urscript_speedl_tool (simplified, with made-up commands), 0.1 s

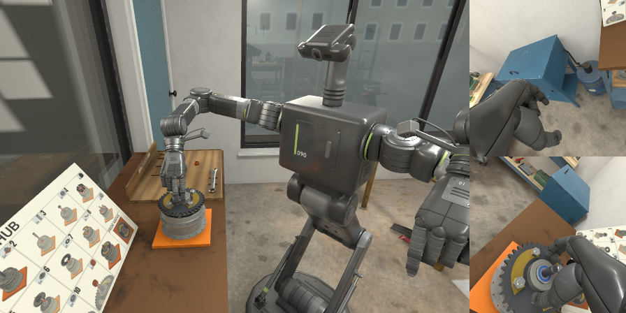R -177 468 709, 1 100 0, 9 0 -100, 69, tips 15 4 125, 24 89 126, 7 89 126, -10 40 66, -22 39 59. L 290 316 297, -1 100 0, 74 0 68, 33, tips 15 -14 124, 15 -80 125, 6 -43 74, -10 -40 66, -21 -39 60. Base. Camera 617, 0 43 90, 100 0 0

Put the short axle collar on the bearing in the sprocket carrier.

right: speedl(in_tool([0.002, 0.000, -0.079, 0.00, 0.00, 0.00]), a=5)
right: rq_move(71)
right: set_thumb([0.000, 0.000, 0.000])
right: set_index([0.000, 0.000, 0.000])
right: set_middle([0.000, 0.000, 0.000])
right: set_ring([0.000, 0.000, 0.000])
right: set_little([0.000, 0.000, 0.000])
left: speedl(in_tool([0.000, 0.000, 0.000, 0.00, 0.00, 0.00]), a=5)
left: rq_move(168)
left: set_thumb([0.000, 0.000, 0.000])
left: set_index([0.000, 0.000, 0.000])
left: set_middle([0.000, 0.000, 0.000])
left: set_ring([0.000, 0.000, 0.000])
left: set_little([0.000, 0.000, 0.000])
set_base([0.000, 0.000, 0.00])
